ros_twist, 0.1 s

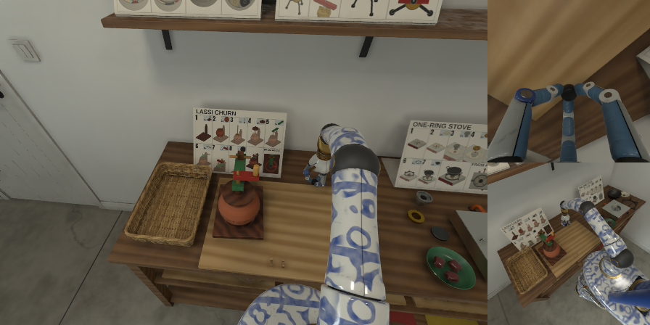R 669 -85 82, 0 0 -100, 97 25 0, 18, tips 0 -17 145, 15 9 146, -14 7 146. Base. Camera 21 158 826, 70 7 -71, 9 -100 0

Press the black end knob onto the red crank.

twist: {linear: {x: -0.010, y: 0.155, z: 0.165}, angular: {x: 0.03, y: 0.03, z: 0.00}}
gripper: {position: 0.015}
thumb: {thumb_x: 0.000, thumb_y: 0.000, thumb_z: 0.000}
index: {index_x: 0.000, index_y: 0.000, index_z: 0.000}
middle: {middle_x: 0.003, middle_y: 0.012, middle_z: 0.008}
cmd_vel: {linear: {x: 0.000, y: 0.000}, angular: {z: 0.00}}
